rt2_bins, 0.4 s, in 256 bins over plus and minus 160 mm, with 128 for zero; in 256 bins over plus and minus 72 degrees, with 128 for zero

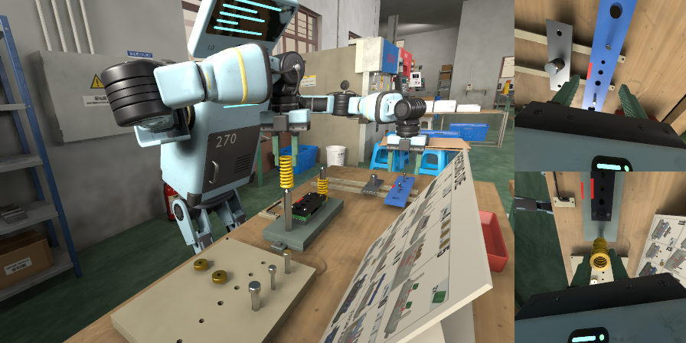R 427 -148 220, 0 0 -100, 94 34 0, 32. L 587 333 97, 0 0 -100, 100 9 0, 72. Base. Camera 784 -653 377, -64 71 -28, 75 66 -6

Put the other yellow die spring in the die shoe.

0 129 129 119 128 128 128 255 128 128 128 128 128 128 88 128 128 128
